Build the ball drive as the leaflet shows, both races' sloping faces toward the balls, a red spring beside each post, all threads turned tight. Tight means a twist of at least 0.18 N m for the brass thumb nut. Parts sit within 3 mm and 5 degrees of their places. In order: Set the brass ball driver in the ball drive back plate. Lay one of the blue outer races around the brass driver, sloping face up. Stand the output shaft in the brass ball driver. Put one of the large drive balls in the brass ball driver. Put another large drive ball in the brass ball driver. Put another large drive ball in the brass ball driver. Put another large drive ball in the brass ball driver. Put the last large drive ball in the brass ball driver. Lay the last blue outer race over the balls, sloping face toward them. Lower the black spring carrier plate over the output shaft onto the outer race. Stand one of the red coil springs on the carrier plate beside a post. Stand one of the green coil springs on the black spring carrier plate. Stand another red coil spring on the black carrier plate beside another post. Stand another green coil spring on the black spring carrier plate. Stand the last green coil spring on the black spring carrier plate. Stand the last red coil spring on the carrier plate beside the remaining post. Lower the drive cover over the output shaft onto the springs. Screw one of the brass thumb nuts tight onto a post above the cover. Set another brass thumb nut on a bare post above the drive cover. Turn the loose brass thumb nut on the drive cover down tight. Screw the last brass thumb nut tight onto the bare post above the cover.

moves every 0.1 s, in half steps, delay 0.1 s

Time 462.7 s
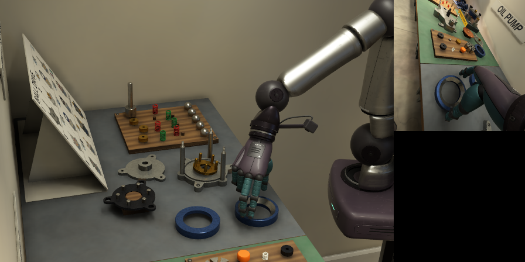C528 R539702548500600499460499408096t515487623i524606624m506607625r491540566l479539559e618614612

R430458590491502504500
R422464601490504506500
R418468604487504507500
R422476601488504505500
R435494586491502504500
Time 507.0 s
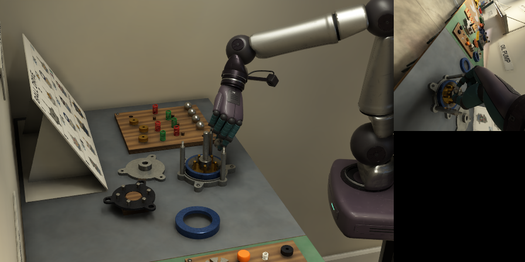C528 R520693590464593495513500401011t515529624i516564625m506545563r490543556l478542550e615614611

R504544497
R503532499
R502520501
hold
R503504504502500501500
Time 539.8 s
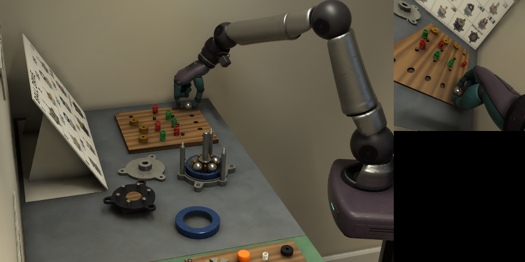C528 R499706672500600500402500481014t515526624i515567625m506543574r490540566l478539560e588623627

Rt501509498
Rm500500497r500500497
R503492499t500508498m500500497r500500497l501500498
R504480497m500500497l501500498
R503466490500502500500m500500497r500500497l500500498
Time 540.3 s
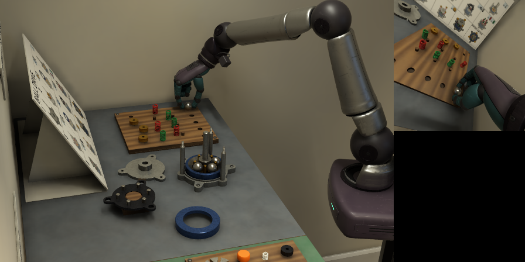C528 R499706672500600500402500481011t515528624i515563625m507544570r490540562l479539556e588623627

R502454479499502497500t501508498m500500497r500500497l500500498
R501452455498504495500
R501458428498508490500m500500497r500501497l500501498
R503470400498512487500
R504480376498514483500
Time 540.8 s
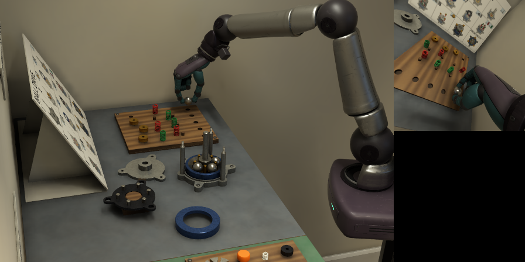C528 R499698666503600499402502483011t515528624i515564626m507544566r490540559l479540553e591621623

R504486360498516483500i501491497m500501498r500501499l500501498
R504490351497516480500
R503492348497518480500
R502494350497518480500i501492498r500501499
R504494351497518480500e512496456
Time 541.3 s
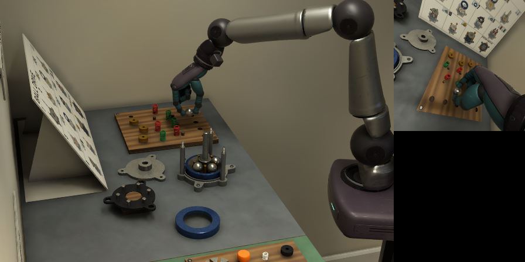C528 R500696636516599496401516494011t515528624i515563625m507545563r490541557l478541551e599617611

R504494351497518480500
R504494351497518480500r499502499l500501500
R504494351497518480500
R503498364496516482500
R503504386497512485500
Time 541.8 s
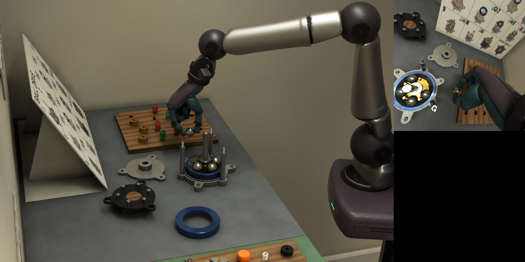C528 R501695608527596492404528505011t515528624i515563625m507545563r490543556l478542551e599617605

R502512418497510489500
R504522446
R503526468
R503526486499502497500
R503520495
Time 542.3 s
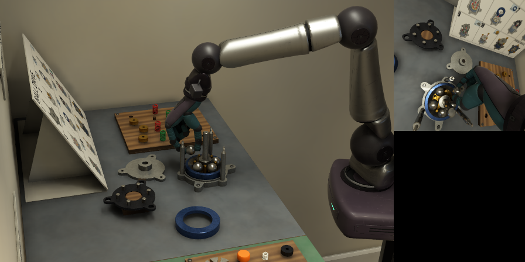C528 R501698591534593489407535510011t515528624i515563625m507545563r489543556l478542551e596618600

R501512498
hold
hold
hold
Rt500504499i501496499
Rt500501500i500499500
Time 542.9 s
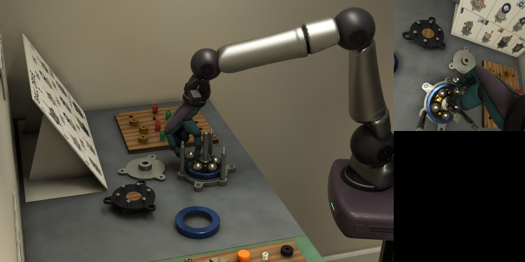C528 R501700590535593488407536511011t515528624i515563625m507545563r489543556l478542551e595619600

Rt500498500i500502500
Rt500496500i500503500
hold
Rt500499500i500504500m500500502r500499501l500499501
Rm500499506r500499502l501498505
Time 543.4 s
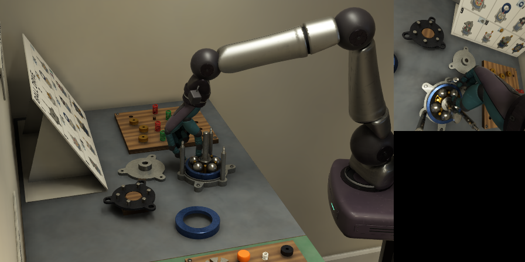C528 R501700590535593488407536511017t515524624i515567625m507545563r490543556l478542551e595619600

Rm500498507r500498506l500499503
R504494502m499499507r500499504l501498505
R504484502m499500505r500498506l500500503
R504470502r500499505
R502458501t500499500m500500502r500499505l501500502
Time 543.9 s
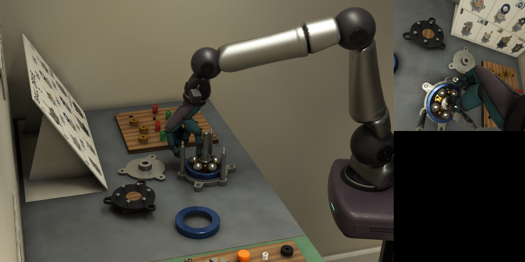C528 R501698590535593489407536511017t515525624i515570626m506543572r490540563l478540557e596619600

R502446501m500500502r500500502l501500502
R502430501r500500501
R504422502m500501501l500500501
R504422502l500499501
R504440502
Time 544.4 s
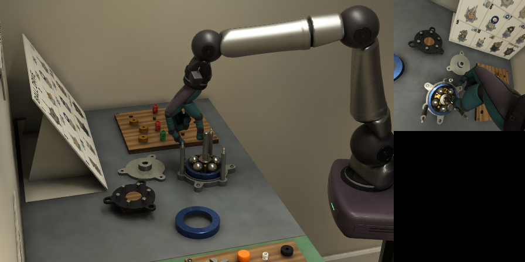C528 R502687590535593488407536511017t515524624i515570626m506543574r490540566l478540559e597618601

R502462501
hold
hold
hold
hold
Rt500499501i500501501m500500501
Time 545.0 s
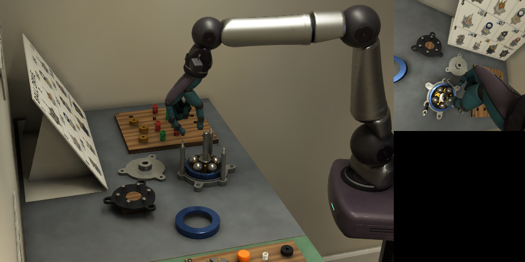C528 R502681590535593488407536511018t515524624i515570626m506544574r490540566l478539559e598618601

Rt500492502i501510502m500501510
Rt500479502i502520502m499509532
Rt500470499i505528499m498537547
Rt500471497i506523498m500560540
Ri506517497m501547521
Rm502528503
